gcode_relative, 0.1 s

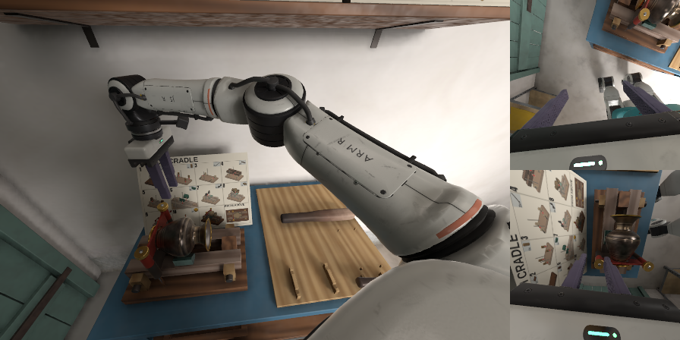R 594 -42 269, 0 0 -100, -84 54 0, 41. L 300 230 347, 0 0 -100, 0 -100 0, 128. Base. Head -33 35. Camera 144 -47 599, 69 -45 -58, -54 -84 0

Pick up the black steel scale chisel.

T1 G91 G1 X0.1 Y-0.3 Z-0.1
T2 G91 G1 X0.1 Y-0.5 Z-0.1
M100 (base) 0.0 0.0 -2.3
